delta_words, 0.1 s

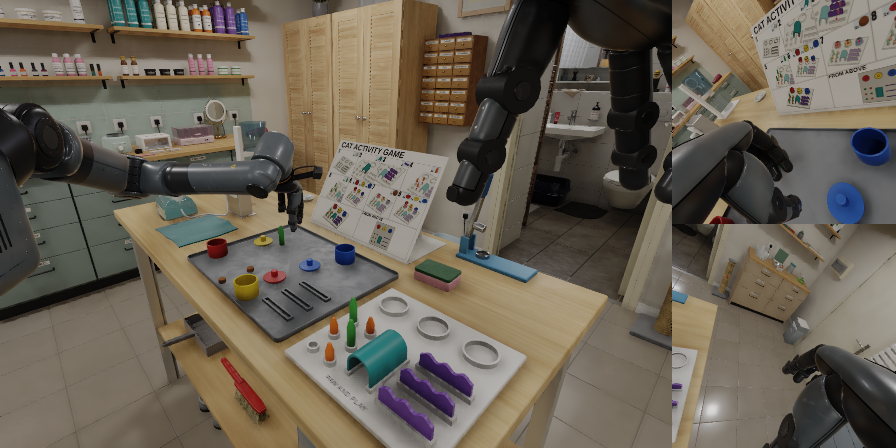R 132 55 202, 0 100 0, 99 0 12, 96, tips 17 -13 122, 29 106 123, 6 107 125, -18 107 121. L -108 331 830, 0 100 1, -2 1 -100, 27, tips 17 -25 123, 25 -69 125, 6 -68 125, -13 -40 67. Camera 1319, -1 38 93, 100 1 0

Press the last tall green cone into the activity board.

R right 0 tipaway 0 L left 23 down 6 away 46 ccw 8 close 1t500500500i500499500m500500500r500500500
